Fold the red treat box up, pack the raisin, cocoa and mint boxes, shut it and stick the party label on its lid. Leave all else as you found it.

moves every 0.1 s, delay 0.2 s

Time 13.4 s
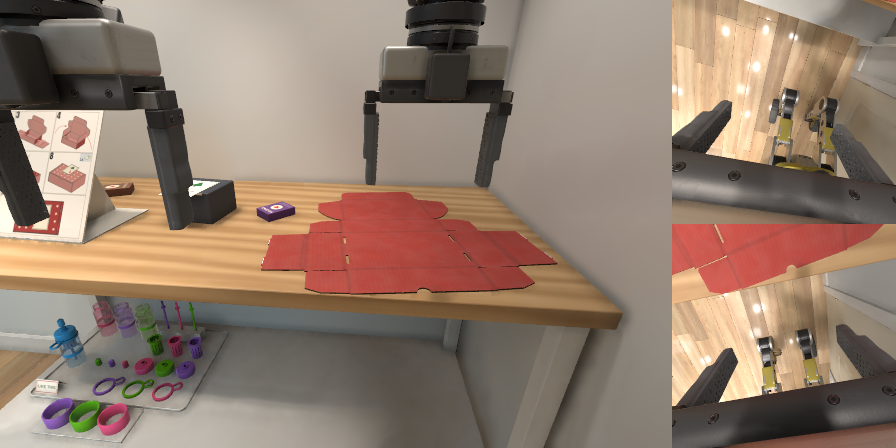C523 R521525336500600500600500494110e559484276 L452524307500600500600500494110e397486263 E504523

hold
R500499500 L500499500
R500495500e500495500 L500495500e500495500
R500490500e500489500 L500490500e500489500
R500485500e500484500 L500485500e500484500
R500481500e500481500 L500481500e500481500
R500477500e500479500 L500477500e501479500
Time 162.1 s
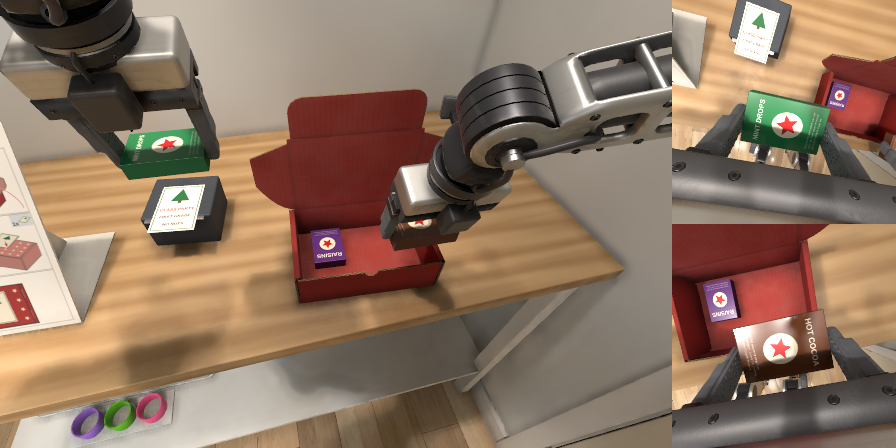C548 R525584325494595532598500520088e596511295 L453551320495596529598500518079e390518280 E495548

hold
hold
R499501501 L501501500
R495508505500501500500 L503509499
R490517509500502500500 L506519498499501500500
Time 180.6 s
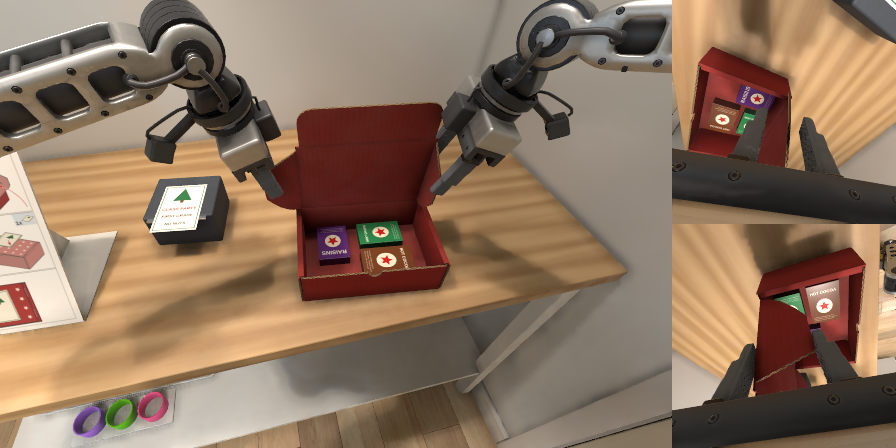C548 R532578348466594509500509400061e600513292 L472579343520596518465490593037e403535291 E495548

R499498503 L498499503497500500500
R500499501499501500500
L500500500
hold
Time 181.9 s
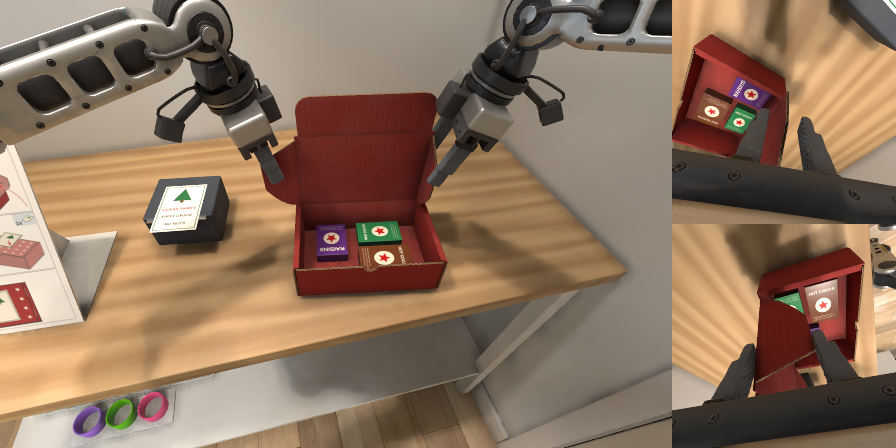C548 R532578350466594504498503400060e598513295 L472579349521597515456495590030e407535293 E495548

L500499500500500500496
hold
L500500500500500500496
hold
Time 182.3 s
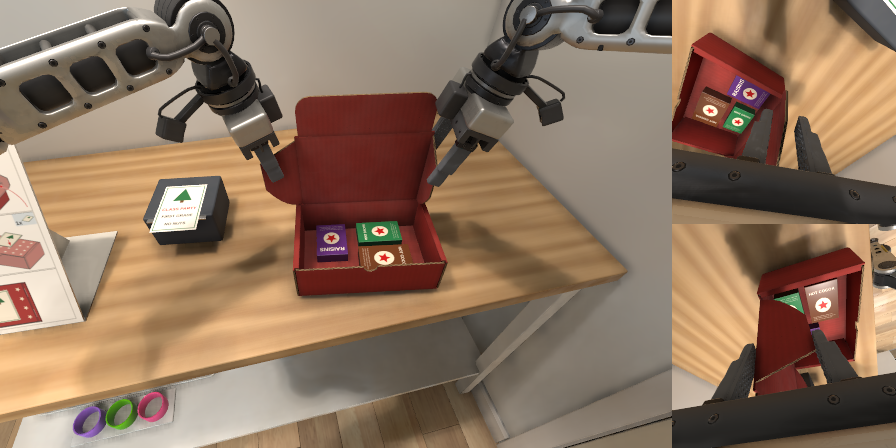C548 R532578350466594504498503400060e598513295 L472579349520597515456495590026e407535293 E495548

L500500500500500500496
hold
L500500500500500500496
hold
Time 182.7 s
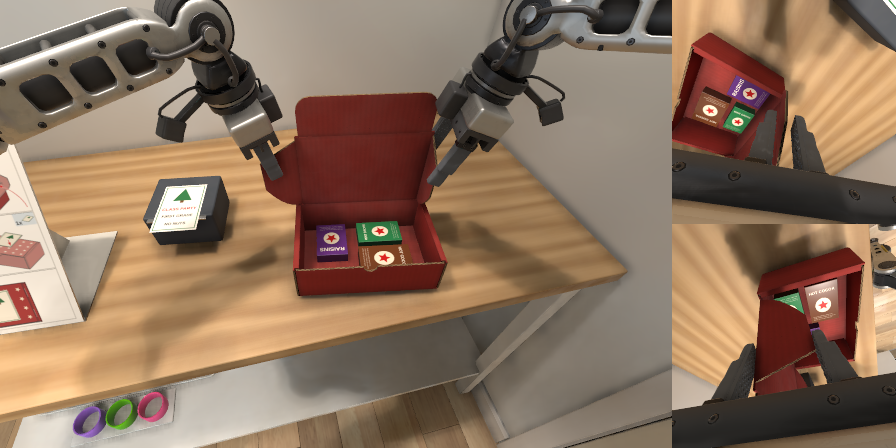C548 R532578350466594504498503400060e598513295 L472579349520597515456495590018e407535293 E495548

L500500500500500500496
hold
L500500500500500500497
hold
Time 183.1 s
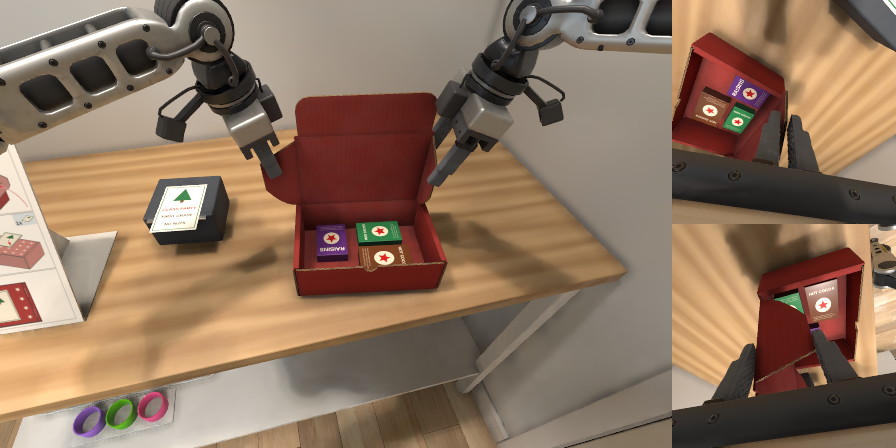C548 R532578350466594504498503400060e598513295 L472579349520597515456495590010e407535293 E495548

hold
L500500499500497500500
L501500498500493499500
L501500497500491499500
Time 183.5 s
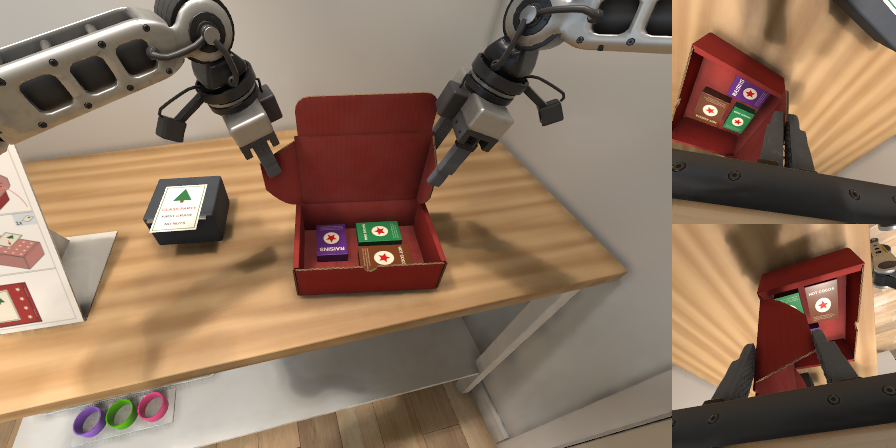C548 R532578350466594504498503400060e598513295 L472579349520597515455495589004e407535293 E495548

L502500497500490499500
L502501497500486500500
L503501496500483499500
L504500495500482499500
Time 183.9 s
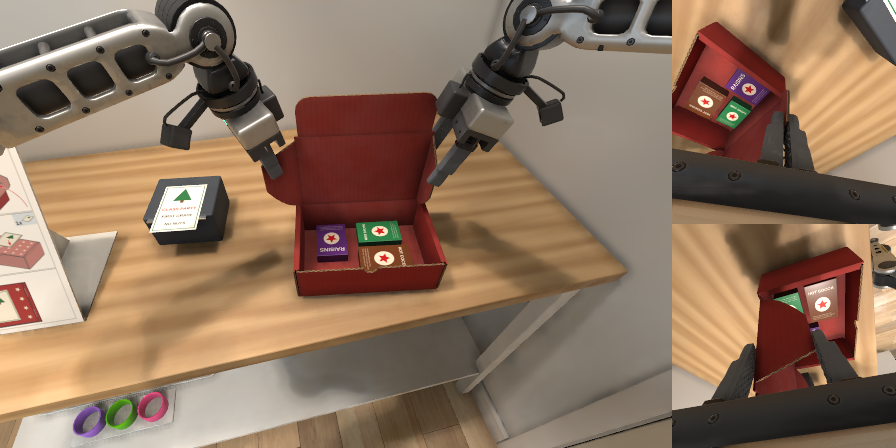C548 R532578350466594504498504400060e598513295 L472579348519597518443496582004e407535293 E495548

L503500496500482499500
L503500496500482499500
L504500496500482499500
L504500497500483499500
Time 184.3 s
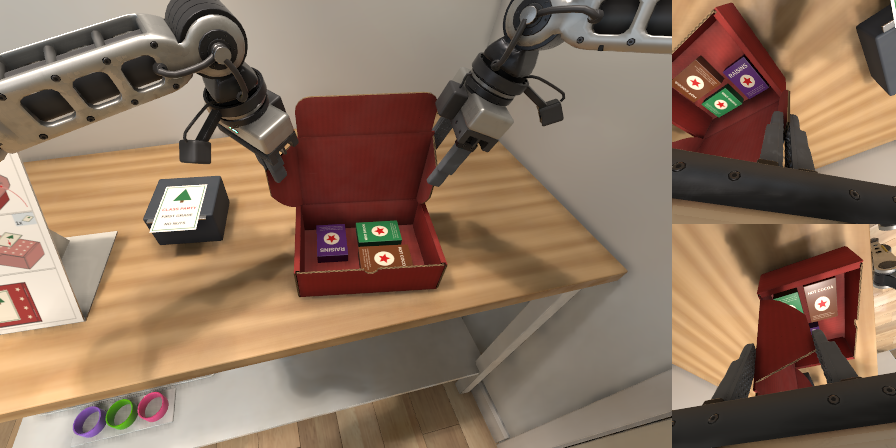C548 R532578350466594504498504400060e598513295 L474579346514596523421497561004e407535293 E495548

L505500497500485499500
L505500497500485499500
L505500497500485499500
L505500498500485500500e508497504
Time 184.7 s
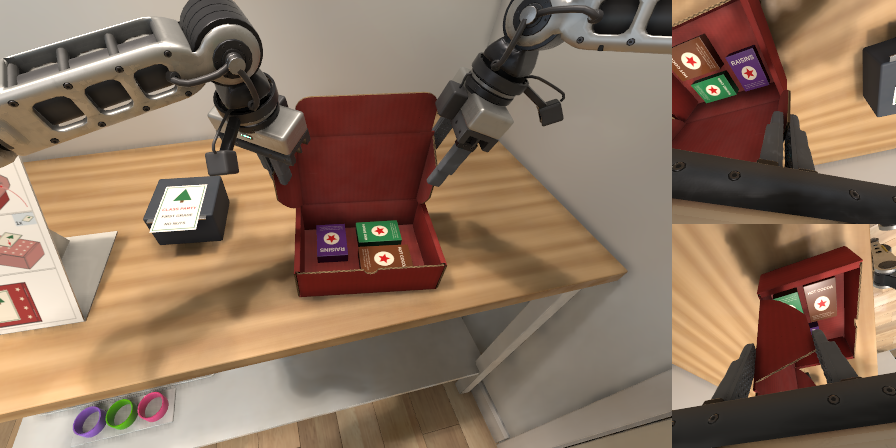C548 R532578350466594504498504400060e598513295 L476579345510596526410498543004e408535294 E495548

L505500498500485500500e508496504
L505500498500484499500
L505500498500484499500
L505500499500485499500
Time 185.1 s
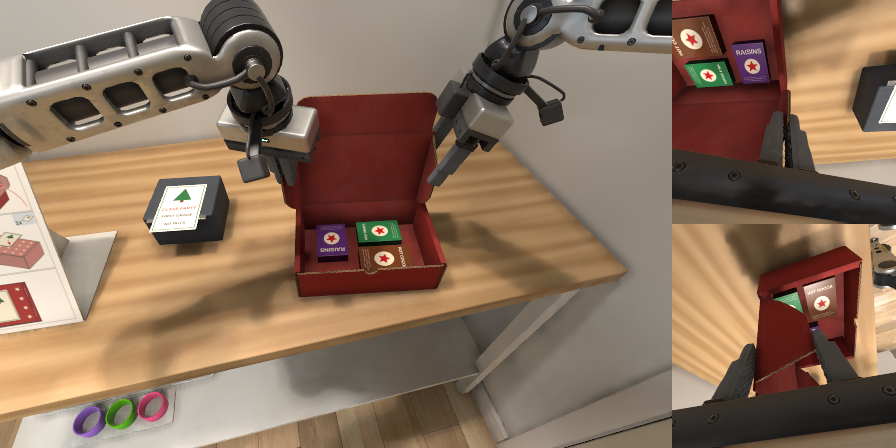C548 R532578350466594504498504400060e598513295 L478579344504596528402499518005e412534296 E495548

L505500500500485499500
L506500500500485499500
L506500500500485499500
L506501500500485499500
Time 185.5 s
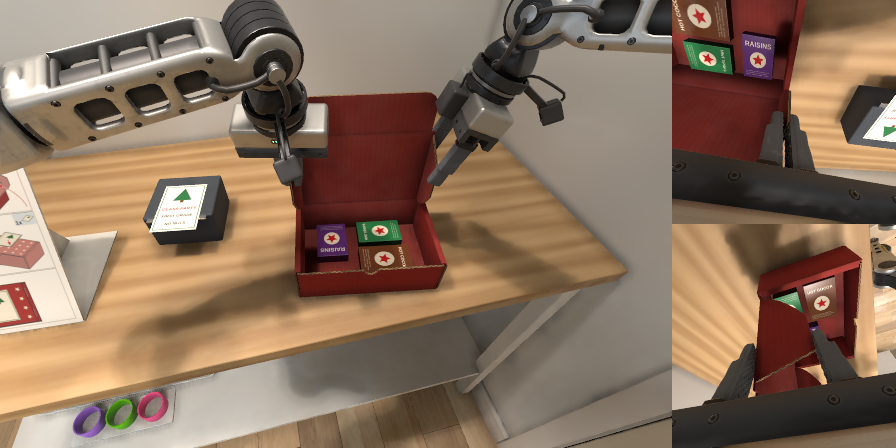C548 R532578350466594504498503400060e598513295 L480579343499596528400501495005e416535297 E495548

L505501500500485500500
L504501500500487500500
L503500501499490499500
L503500501499492499500
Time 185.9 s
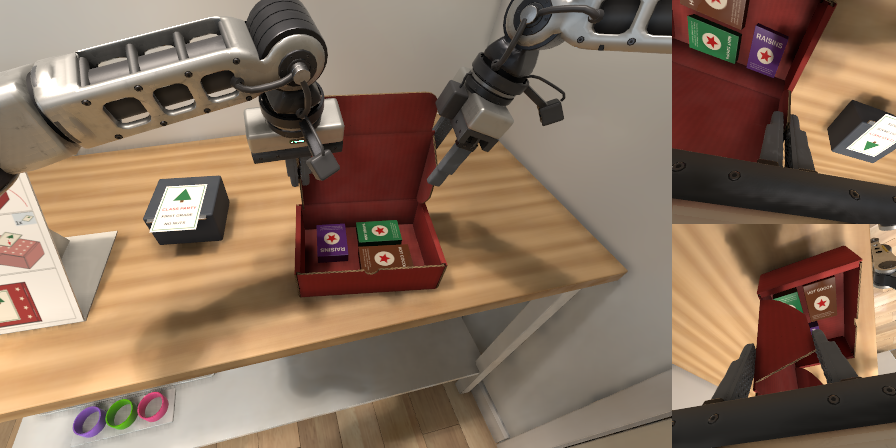C548 R532578350466594504498504400060e598513295 L483579344494596527403501474005e421535299 E495548

L502500500500494500500
L501501500500496500500
hold
L500500500500500500500
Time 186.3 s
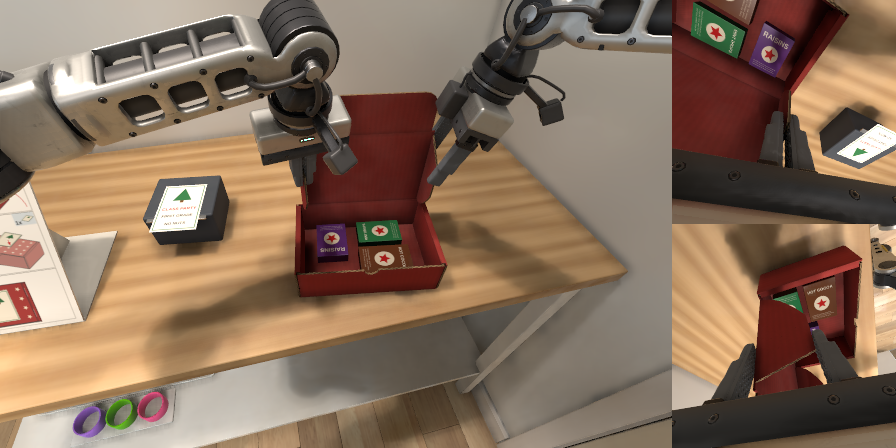C548 R532578350466594504498504400060e598513295 L483579344492596526406502465004e422535299 E495548

hold
hold
R500501497503500500500 L500502497504500501500
R501503493508500500500 L501504494508500501500
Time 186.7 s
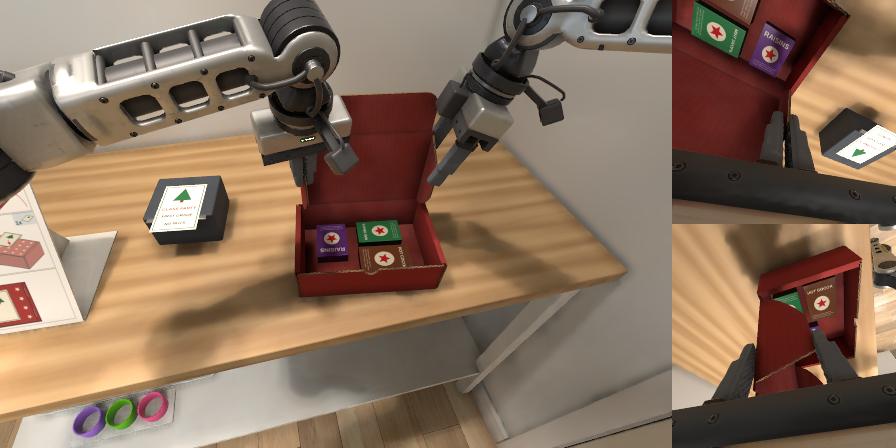C548 R532578350466594504498504400060e598513295 L484579344492596526406502465004e423535299 E495548

R501505488512500500500 L501507490513500501500
R501506486515500501500 L500508488516499501500
R501508485517500501500e519501480 L500510487517500501500
R501509486517500501500e517503481 L501511487518500501500
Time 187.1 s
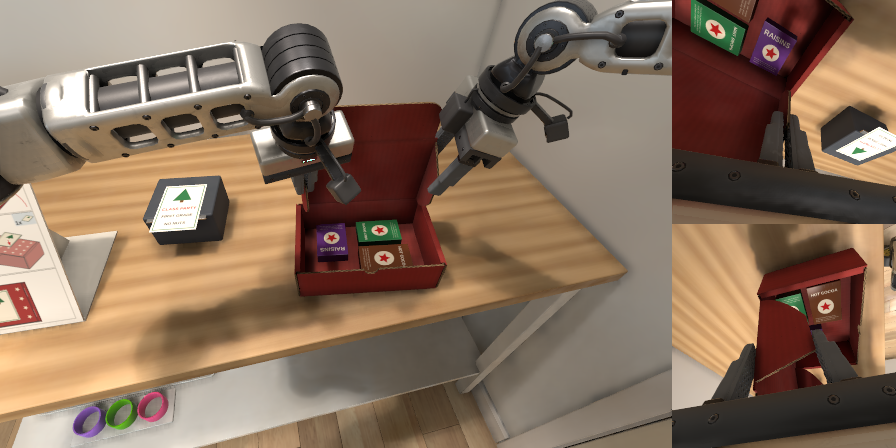C548 R532580346466591521498522402060e605513288 L484582340491590543406507466005e419537298 E495548

R501510487517500501500e517511482 L501512488518500501500
R501511487517500502500e516520483 L501512489518500501500
R501511489516500502500 L501512491517499501500e506503501
R500511490515500501500 L501512492515499501500e510495504
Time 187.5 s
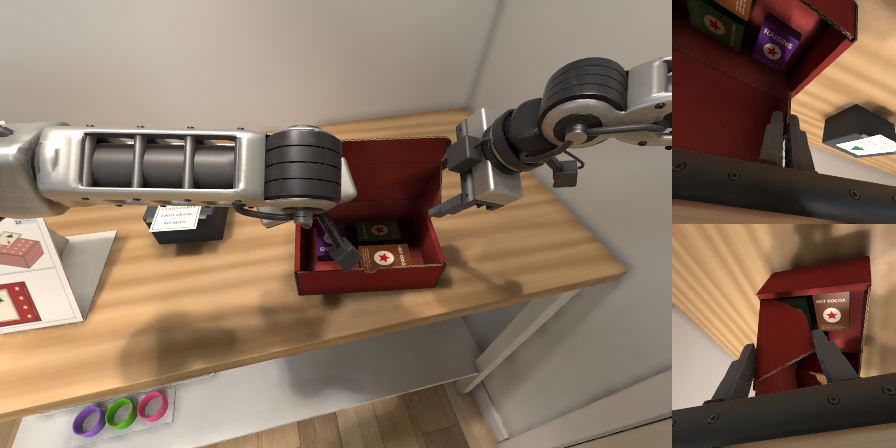C548 R533584340464582545497547412060e612518280 L484586335490574566406515469005e418541297 E495548

R500509493513499501500 L500510494512500501500e510497503
R500507495510499501500 L500508495509500501500e508498503
R500505497506499501500 L500506497507500501500e508496503
R500503498504500501500 L500504498504500500500e507496502
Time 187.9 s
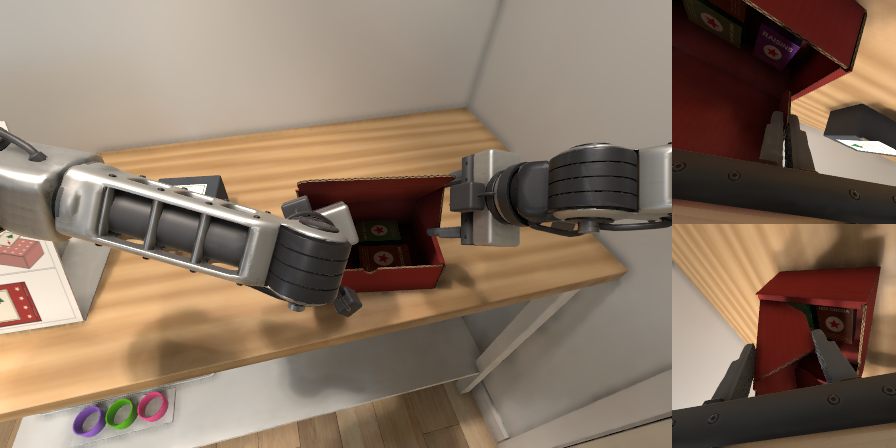C548 R533588336463571560497563423060e616525276 L484591332489560579406519472004e422539298 E495548

R500501499 L500502499502499500500
R500500499501500500500
R500500500
hold
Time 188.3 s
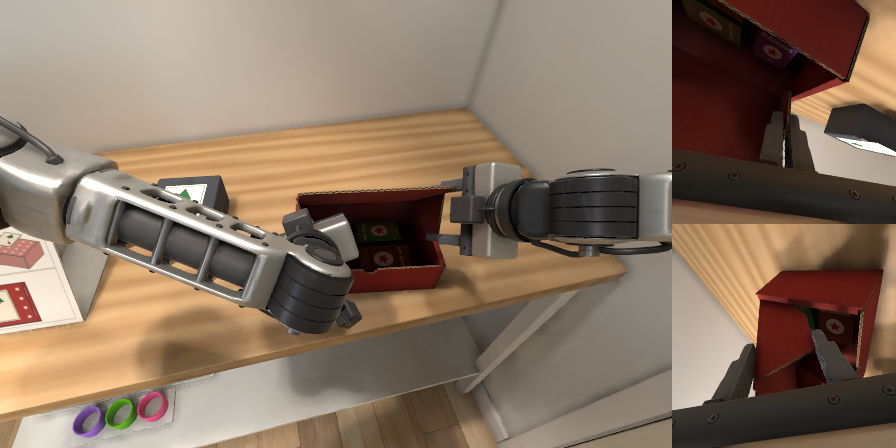C548 R533589336462568562496566425060e616526275 L485591331488556582406520473004e423538299 E495548

L500500500499500500524
hold
L500500501500500500500
hold
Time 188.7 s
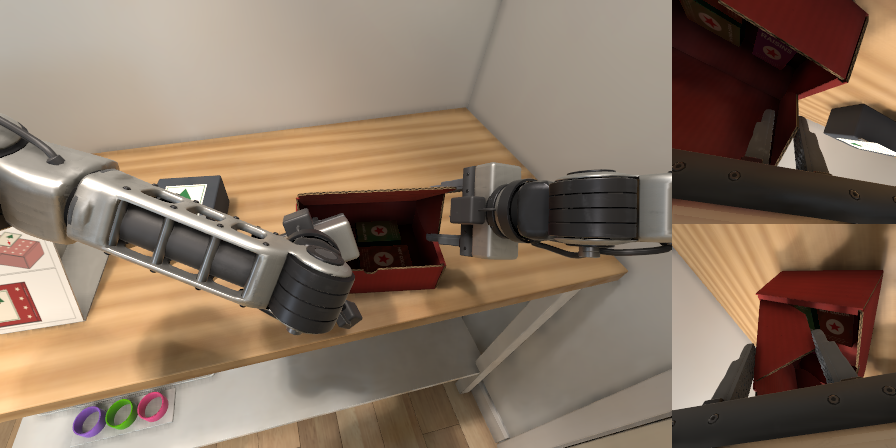C548 R533589336462568562496566425060e616526275 L485592331488557582406520473028e423538299 E495548

L500499498
L498492486e504488502
L495484475500502501500e504471504
L489480476500507505500e499457502
L483479484500512509500e490451497
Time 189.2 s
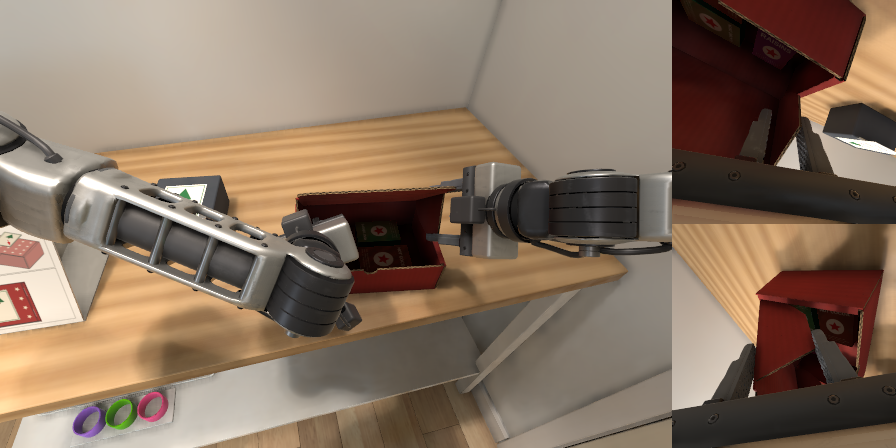C548 R533589336462568562496566425060e616526275 L484590329488557582406520473029e424536299 E495548

L480481494500514510500e482458491
L481485501499514511500e473468488
L482486504499515511500e468476484
L482487504499515511500e466480481
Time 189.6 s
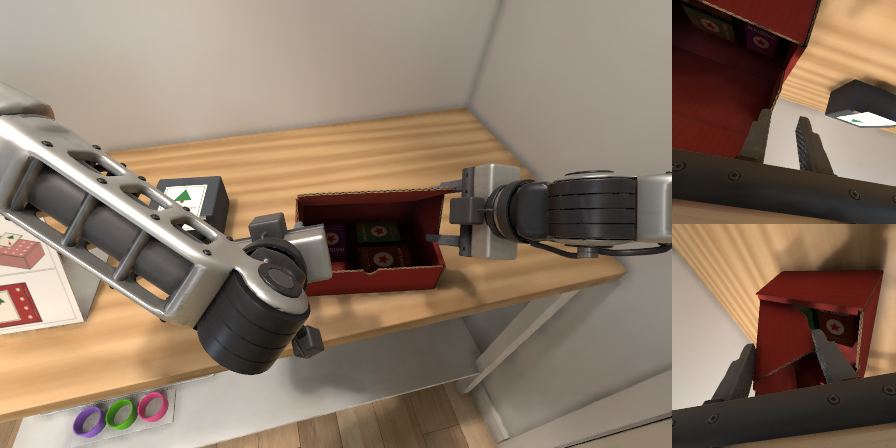C548 R533589336462568563496566425060e616526276 L477581322496555583401508491028e417515297 E495548

L485487504499515510500e469479479
L488486505500515510504
L492486505500515511500
L497486505500515511504
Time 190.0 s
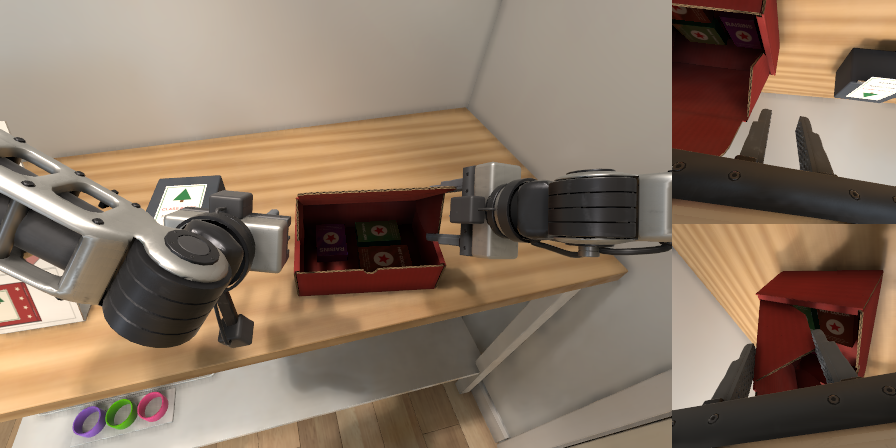C548 R533589336462569562496566425060e616526275 L470576323505557582401493511028e407508290 E495548

L501486505499515510500e484488483
L503486505499515510504e482495484
L503485505500515511500e486496486
L503486505500515511504e487496487
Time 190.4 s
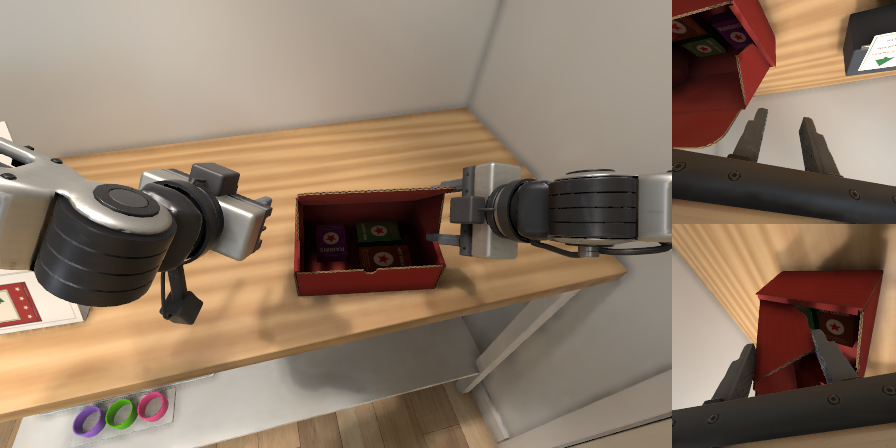C548 R533589336463569562496566425060e616526276 L469570325515559580408478533036e398501282 E495548

L503486505500516511500e490492486
L503486505500516511504
L503486504499515510500
L503486504499515510505
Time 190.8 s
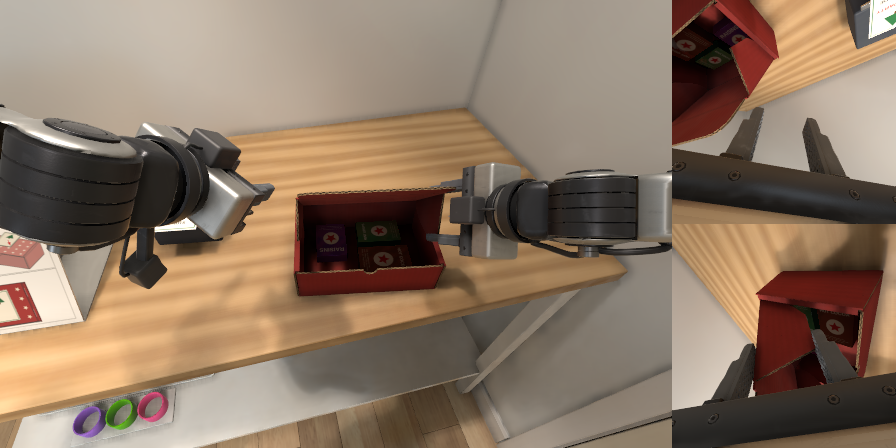C548 R533589336463569562496566425060e616526275 L470564327523562575423465553044e393498275 E495548

L503486505500515511500e501485490
L505487505500515511505e502488493
L511488505500516511500e509487498
L517490505500516511506
